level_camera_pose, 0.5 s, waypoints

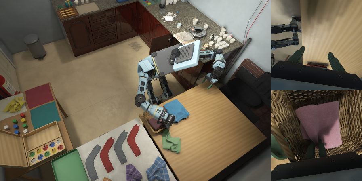R 305 1566 692, -13 96 25, -45 -28 85, 12. L 767 1453 1072, -30 94 -15, 45 0 -89, 79. Base. Camera 2361, 2 83 56, 100 -3 0
R576891423487596525455472585012 L692863518470594485545500411079 B500500500

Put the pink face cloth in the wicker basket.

R575889424487596525455472585007 L692863518469594484545500411079
